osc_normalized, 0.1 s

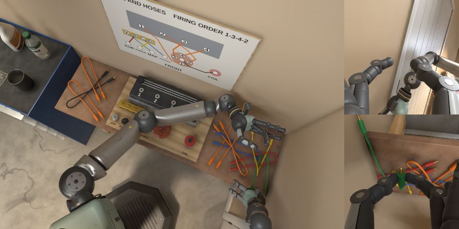R 671 -136 130, 36 19 -91, -70 71 -13, 6, tips 0 -13 144, 23 89 140, 0 11 146, -23 80 144. L 710 29 431, -11 -90 42, -96 20 17, 26, tips 0 23 145, 23 -103 129, 0 -21 147, -23 -102 129. Base. Camera 361 48 1309, 14 26 -96, 87 -50 0

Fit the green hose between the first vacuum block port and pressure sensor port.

[0.000, 0.036, 0.127, -0.112, -0.162, 0.181, 1.00, 0.000, 0.000, 0.000, 0.000, 0.000, 0.000, 0.000, 0.000, 0.000, 0.000, 0.000, 0.000, -0.004, -0.012, -0.004, 0.000, 0.000, 0.000, 0.58, 0.000, 0.000, 0.000, 0.000, 0.000, 0.000, 0.000, 0.000, 0.000, 0.000, 0.000, 0.000, 0.000, 0.000, 0.000]
